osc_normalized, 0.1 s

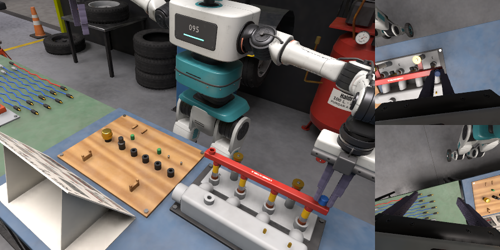R 350 -460 308, 0 0 -100, 26 97 0, 128. L 370 625 151, 0 0 -100, -8 100 0, 19. Base. Camera 896 636 651, -61 -53 -60, -67 74 4

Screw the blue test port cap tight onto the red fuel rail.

[0.000, 0.000, 0.000, 0.000, 0.000, 0.000, -1.00, 0.000, 0.000, 0.000, -0.001, -0.004, -0.321, 1.00, 0.000, 0.000, 0.000]
